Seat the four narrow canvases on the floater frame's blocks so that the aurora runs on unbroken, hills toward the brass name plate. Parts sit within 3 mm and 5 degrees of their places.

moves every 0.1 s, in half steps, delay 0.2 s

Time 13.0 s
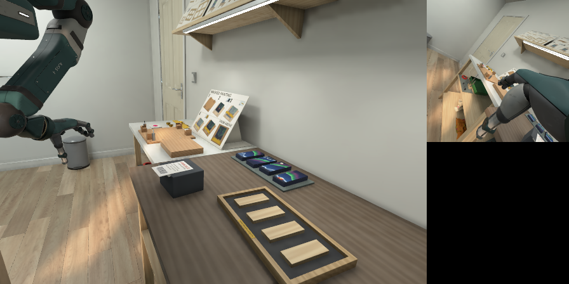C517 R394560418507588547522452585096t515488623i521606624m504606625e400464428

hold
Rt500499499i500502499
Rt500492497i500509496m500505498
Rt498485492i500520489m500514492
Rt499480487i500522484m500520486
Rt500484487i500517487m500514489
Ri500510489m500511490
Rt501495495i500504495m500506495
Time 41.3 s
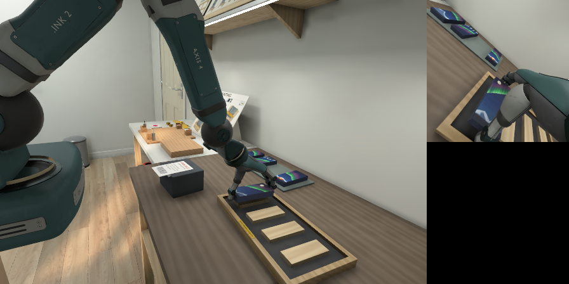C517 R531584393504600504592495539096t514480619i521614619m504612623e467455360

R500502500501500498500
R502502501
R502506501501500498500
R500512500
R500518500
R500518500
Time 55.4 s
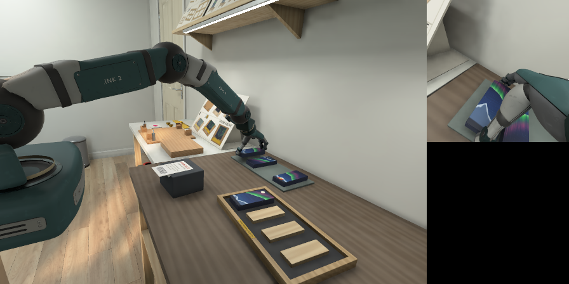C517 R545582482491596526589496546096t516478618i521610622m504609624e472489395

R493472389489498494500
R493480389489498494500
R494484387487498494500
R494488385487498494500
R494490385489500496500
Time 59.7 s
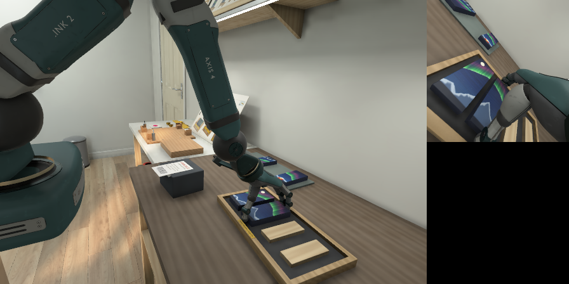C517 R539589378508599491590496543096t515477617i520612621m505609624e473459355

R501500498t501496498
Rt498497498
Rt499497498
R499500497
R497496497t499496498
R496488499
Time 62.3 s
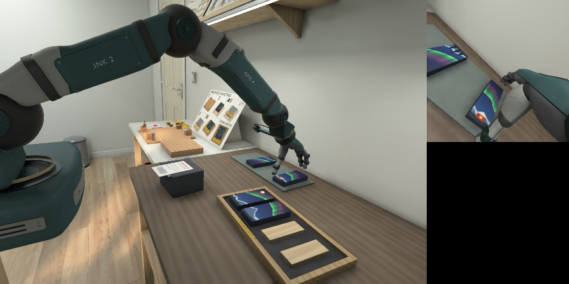C517 R570581431500600501587499549096t515477618i521616618m505617620e482481376

R510502507t498498498
R513514511t498498498
R515528511502502501500t500499498
R510536507
R505538504t502499500
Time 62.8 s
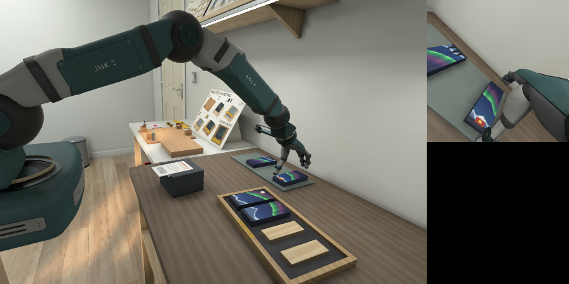C517 R573584433500600502588499548096t514475616i521619616m504619618e484486377

R502530501
R500520500
hold
hold
hold
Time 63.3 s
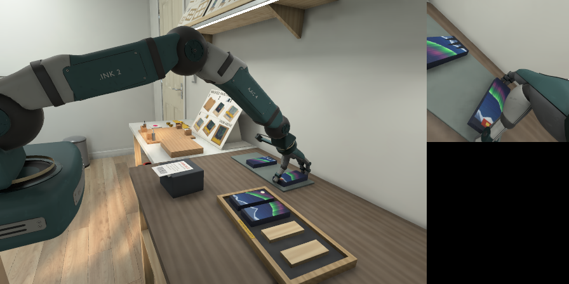C517 R574590433500600502588499548096t516474616i521619616m504619618e486491378

Rt500505503i500494504m500495504
Rm500495503
Ri500494504m500494504
Rm500494503
Rt500498498i500499500m500495503
Rt500500499i500495502m500499500
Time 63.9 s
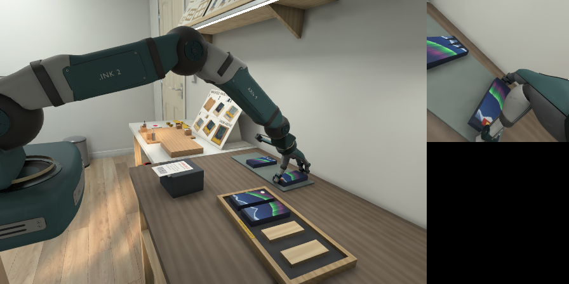C517 R574590433500600502588499548096t515478618i521614620m505613622e486491378

Rt500505501i500494502
Rt500508503
Ri500495502m500498500
Rt499504502
Ri500493503
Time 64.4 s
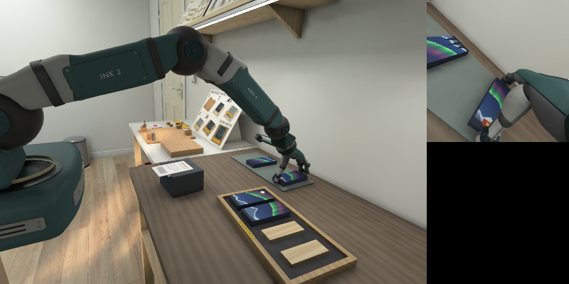C517 R574590433500600502588499548096t516480618i521613620m505612622e486491378

Rt499502501
hold
R500496500
R500488500
R496472492
R492456479498500499500
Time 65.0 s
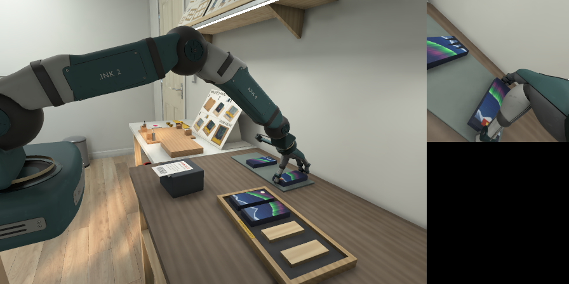C517 R574590433500600502588499548096t515480619i521613621m505612622e485490378

R484448457497500497500
R475450433497500497500
R468458414495502496500
R465468405494502498500
R464478401492502498500
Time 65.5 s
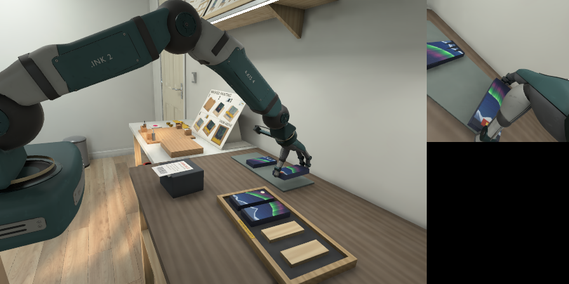C517 R569579423503600500588498548096t515480619i521613621m505612622e480473371

R462484400492502498500
R461488397492504498500t500503501i499495502m500497501
R462492396492504498500
R464498396492506498500
R464502396492506499500
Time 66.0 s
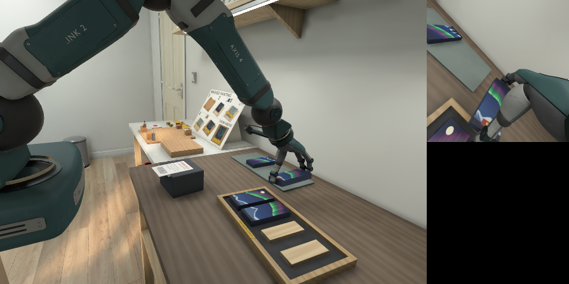C517 R559573397506600495589497545096t515480619i521613620m504612622e473459359

R463508398492506499500
R462514400492508498500
R468522410494508498500
R475528425494506500500
R483528446496504501500
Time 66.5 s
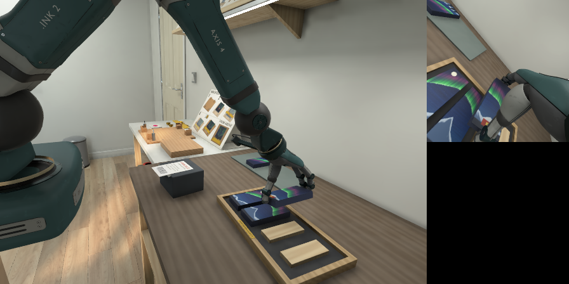C517 R548575371508599488592497540096t516480619i521613620m504612622e468453350

R491526470
R498518487
R499508496
R501500498500500500500
hold
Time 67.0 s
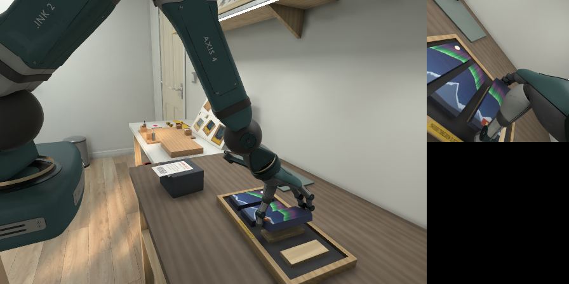C517 R545582362508599485593499538096t516480619i521613620m504612622e471454347

hold
R500502500
R500504500499498497500
R501508503
R501512503499498497500
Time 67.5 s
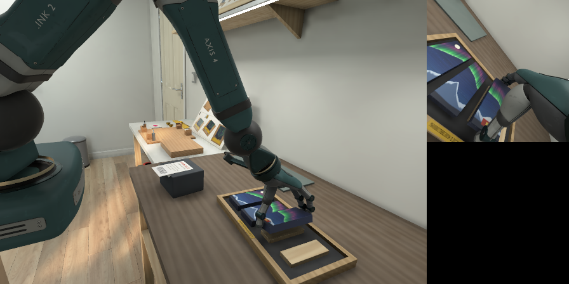C517 R545582362508599485592498538096t516480619i521613620m504612622e471455347

R499516502
R498520499
R500520500
R500520500
R500518500
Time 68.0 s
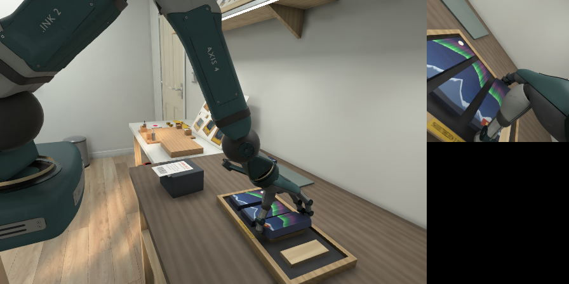C517 R545586362509598485592497539096t516480619i521613620m504612622e474457348

R503514499
R501510498
R501506498
hold
hold
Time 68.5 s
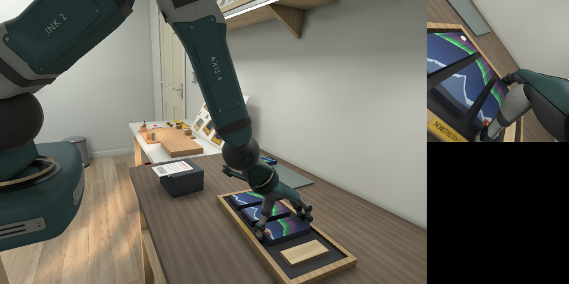C517 R545589362509598485592497539096t515480618i520613620m505612622e476459348

Rt498502501i501496502
Rt500501500i500499500m500499500
R498502499t500499499i500501499m500501499
Rt501497498i500503498m500504498
Rt503497498m500503498
Rt500497499
Rt500497498i500501499
hold
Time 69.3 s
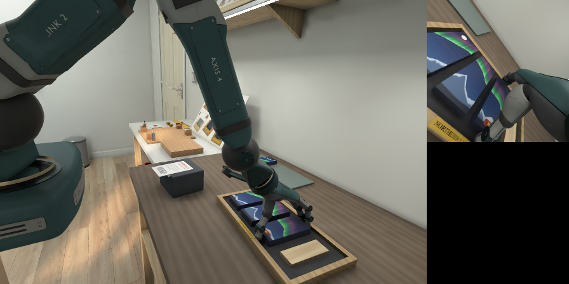C517 R545589362509598485592497539096t515478617i520616619m505615620e476459348

R499498497t500496498i500502499
R497488497t500496498
R497476501t500495498
R499462516502500501500t499494497
R502454534504498501500t503499500m500501499
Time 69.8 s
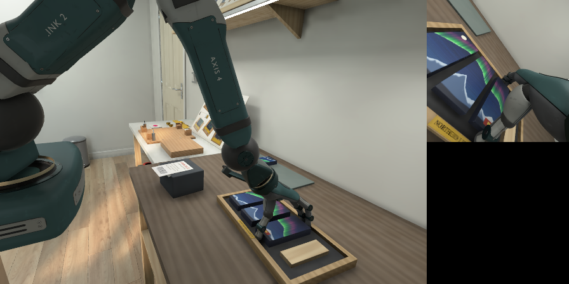C517 R545588362510598485592497539096t515478617i520617618m505615620e474458348

R505458564508496502500t503502501i501499500
R505466590511496504500
R506474607511494504500t499502501
R506480613511494504500
R506486613513496504500t498501500
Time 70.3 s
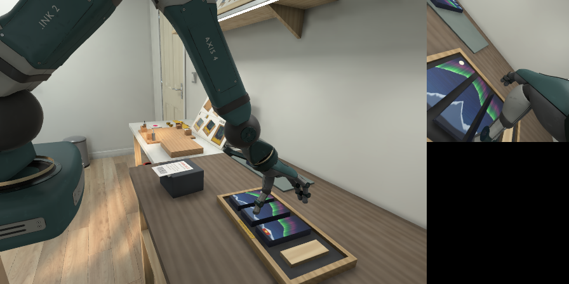C517 R546578377508599491591496541096t518476616i521617618m505616619e469454354

R504490614513496504500t499501500
R504494614513496504500
R504494614513498504500
R504496614513498504500
R504496614511498506500
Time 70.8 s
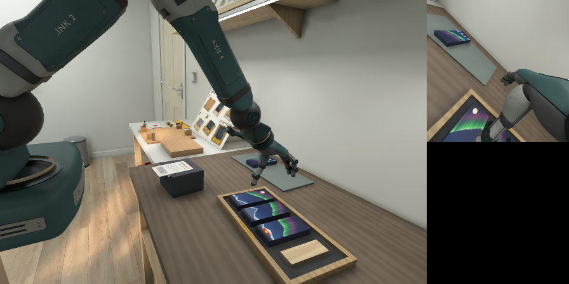C517 R548575406504600502590495544096t515478617i521617618m505616619e470458365

R504500614511498506500
R504502614513500506500
R504504613513502506500
R504506613513502506500
R505510611511502506500
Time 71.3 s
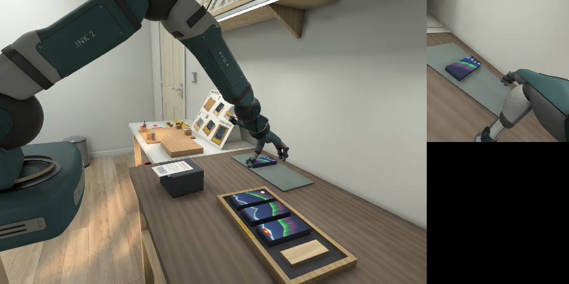C517 R550575436499599512590496544096t515478617i521617618m505616619e472468377

R506512607511502506500
R505516592509502505500
R504520575507502504500
R502520547506502502500
R500518525
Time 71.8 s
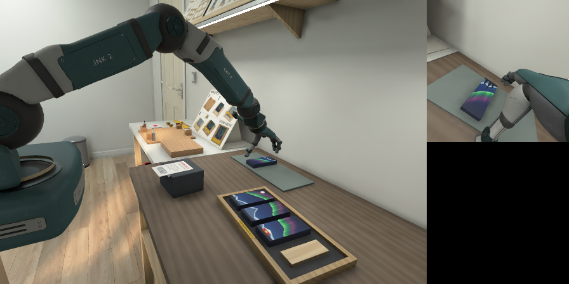C517 R552578463493598521590498543096t515478617i521617618m505616619e474483389

R499510508
hold
R500500500
hold
Rt500497499i500502498m500503498
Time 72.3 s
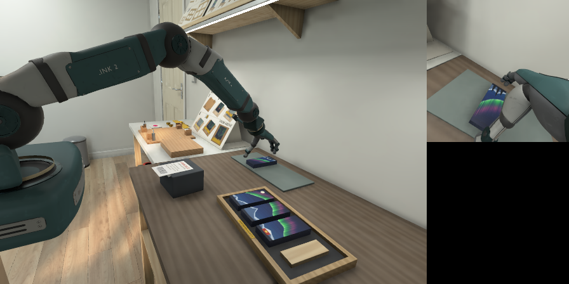C517 R552581469492597523591497542096t515478617i521617618m505616619e475487390

R506500502
R510502503t500497499i500502499
R513516504t500499499
R515528505
R511534504
R504536501
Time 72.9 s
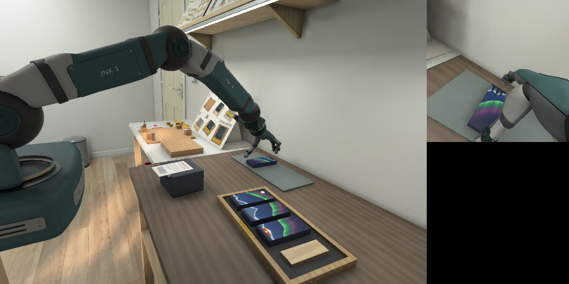C517 R554583469492597522591497542096t515475616i521619616m505619617e476491391

R501528498
R500518500
hold
R500502500
hold
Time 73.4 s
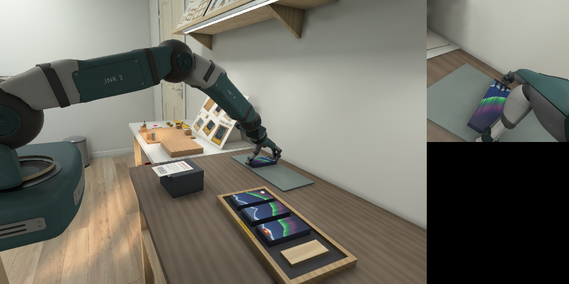C517 R555590470493597522591497542096t515475615i521619616m505619617e477496392

hold
Rt500504503i500495504m500495504
Rt500505503
Ri500493504m500495503
Ri500491504m500494503
Rt500497498i500496501m500494503
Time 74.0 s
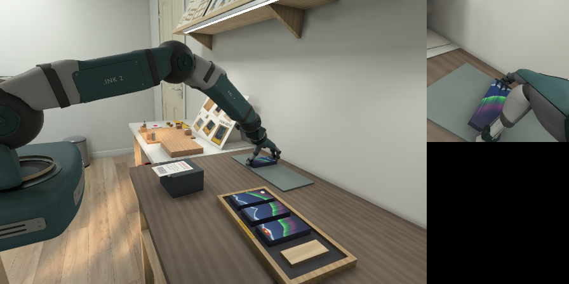C517 R555590470493597523591497542096t515479618i521615620m505615621e477496392

Ri500498501
Rt500502501i500498501m500501499
Rt500508504i500496502m500500499
Rt500509504i500495502
Rt500506503m499498501
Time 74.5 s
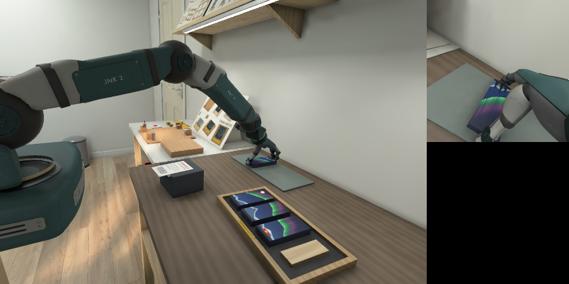C517 R555590470493597523591497542096t515478618i521612621m505612622e477496392

Rt500504501i500494502m500497501
hold
hold
R500490500
R499478497499502502500
R500458485500508506500
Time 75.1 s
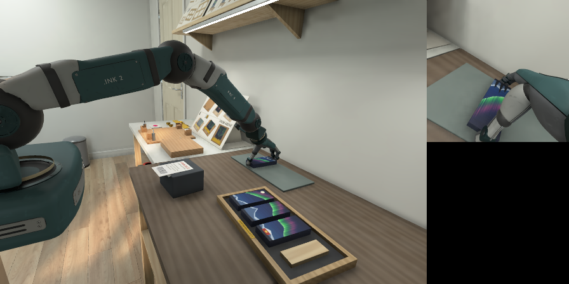C517 R555590470493597523591497542096t516480618i522612621m505612622e477495392

R501442469502516513500
R504436442502532526500
R503440417501546538500
R503450398501556544500
R503460390499562544500
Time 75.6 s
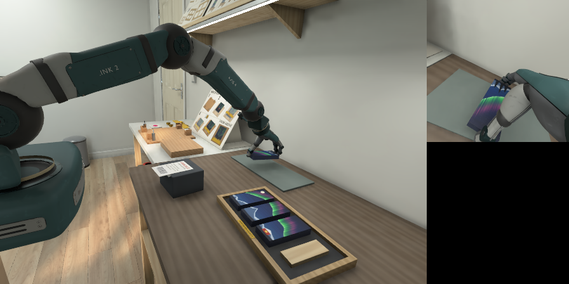C517 R555577461484595526596509526096t516480618i522612621m505612622e476483386

R503470385498566546500
R501476383496570545500
R502482381495572542500
R501486379492574539500
R501488379490576539500
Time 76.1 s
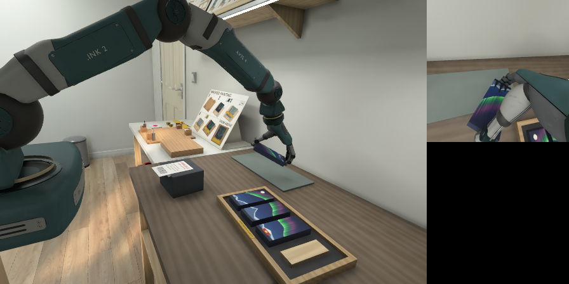C517 R554568433468585542583546470096t516480618i522612621m505612622e477472374

R498492380488576538500
R498494382484576537500
R497496384482578536500
R498498386481578534500
R496502387477576533500
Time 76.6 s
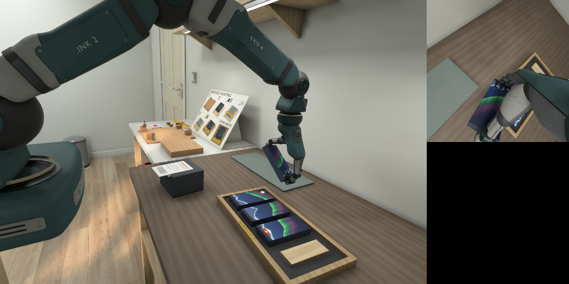C517 R553565402475580555525560424096t516480618i522612621m505612622e481470363

R495504389475576534500
R495510391473576533500t498502501i499494503
R496514392469574532500
R498518394467572532500
R499526397464570533500
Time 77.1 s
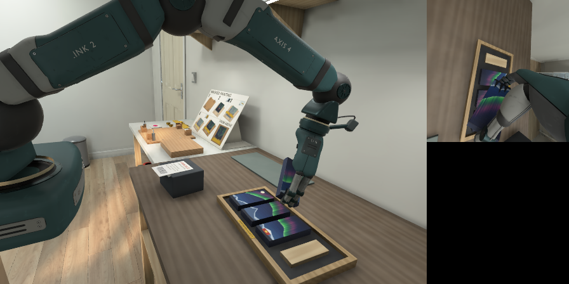C517 R553566372489586550453539421096t515480618i521612621m505612622e489477352

R499534403465564531500
R498542420471552526500
R498546441477538520500t501503501i499494502
R500540468486522512500
R499528489
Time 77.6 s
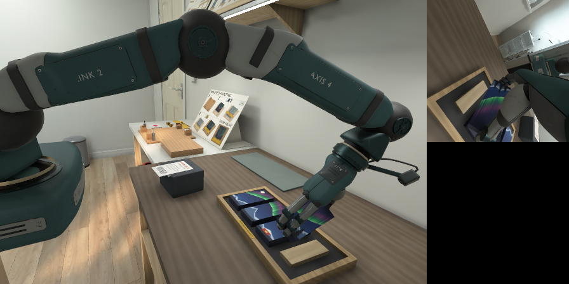C517 R552574346487595530411502455096t515479618i521612621m504611623e498497341

R499514497497502501500
hold
hold
hold
hold
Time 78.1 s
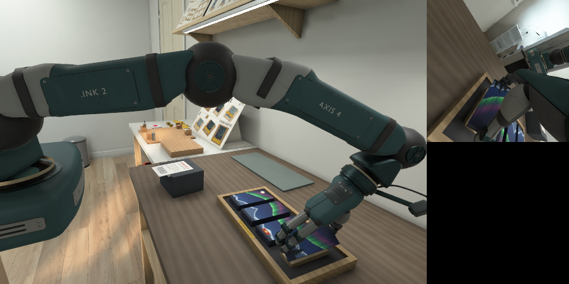C517 R552579343485595526408497461096t516479618i521612621m504611623e500502341

R502500501t498503501
R504502501502498501500
R506506502
R506512502
R504516501
R502520501
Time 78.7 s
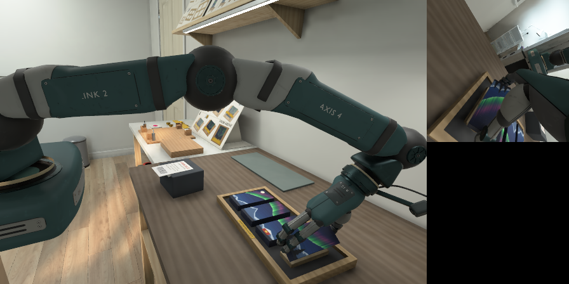C517 R553580343485595527408497460096t515479618i521612621m504611623e500505341

R500522500
R499522502
R499520504499500497500
R496520507
R496520505499500497500
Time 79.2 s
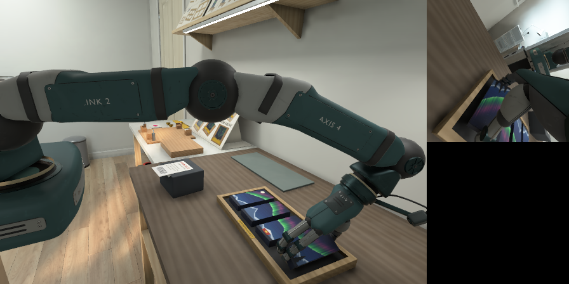C517 R553585343485595527408497460096t515479618i520613621m504611622e501508341

R499516504
R500510500499500497500t502502501m500497501
R503508499
R503506499501500498500
hold
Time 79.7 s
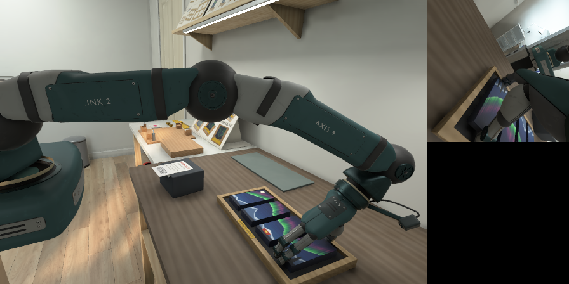C517 R552589345486596526408497461096t514479618i520613620m505611623e501508342

hold
R502500501500500500500
hold
hold
hold
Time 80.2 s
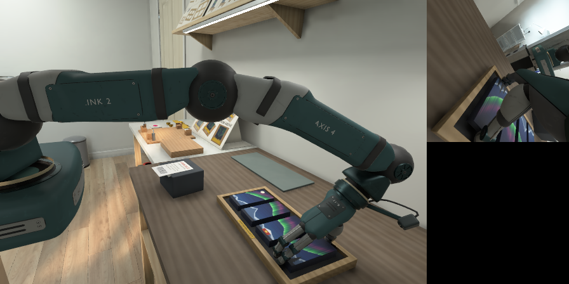C517 R552589345486596525408497460096t515480619i520614620m505612623e501508342

Rt499502500i501493502m499497500
R501504496t500501500i500497501m500499500
R502504494t500499500i500501500m500501500
R504504495501500498500t500497498i500503498m500503498
Rt502496498i500503498m500504498
R501502498t501496498m500503498
Rt500496498i500502499
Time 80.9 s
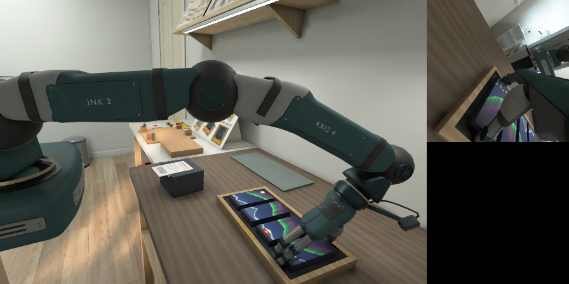C517 R552589345487596526408498460096t514479618i520616619m505614621e501508342

Rt501495497
R501498498t502494496i500503498
R501490498t502493496
R501478498i500504498
R501458498t501492496i501500500m499499500
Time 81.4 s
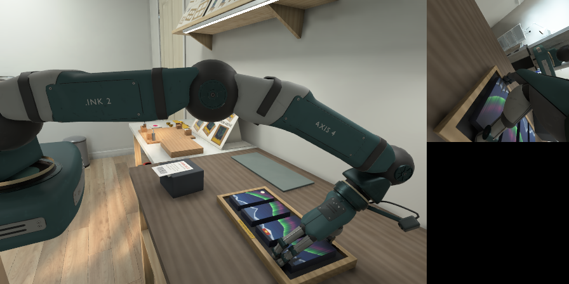C517 R552589345487596526408498460096t515479617i520616618m505616620e500507342

R497438497t500502501i501495502
R486418498t500511505i500490504m499496500
R475404498t499503502i500499500m500501499
R465410497t499502501i500499500m500500499
R461426498t500497499i500504498m500503499
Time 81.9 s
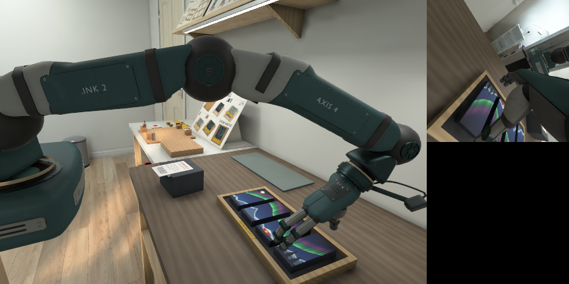C517 R551574344487596526408498460096t516479617i521612620m504614620e497492342

R467452498t500499500i500503499
R477472499
R487488500
hold
hold
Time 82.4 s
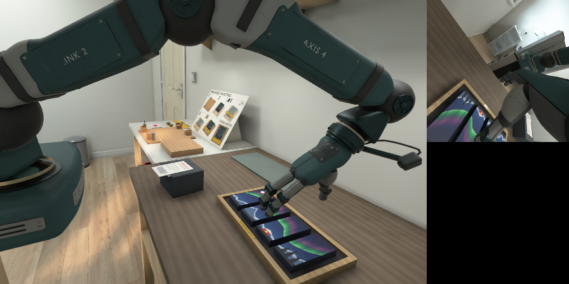C517 R543559344487596526408499460096t515478617i521616618m504617619e490477341

R500500500
hold
hold
hold
hold
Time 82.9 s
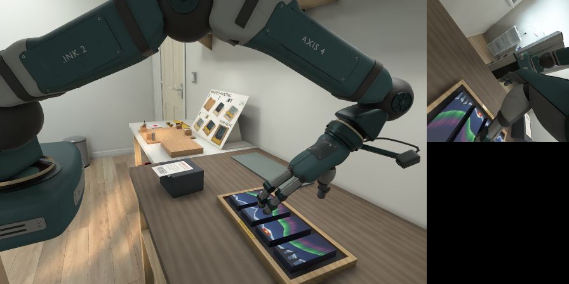C517 R542559344487596526408498460096t515478618i521616618m504617619e490478341

hold
hold
hold
hold
hold
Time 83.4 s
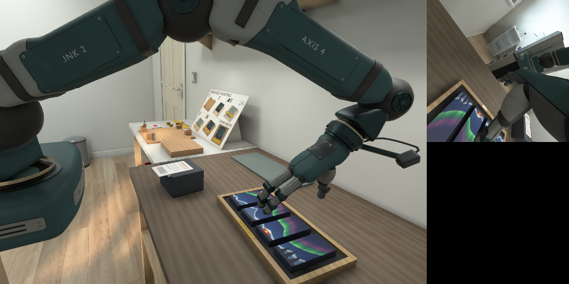C517 R542559344487596526408498460096t515478618i521616618m504617619e490478341

done
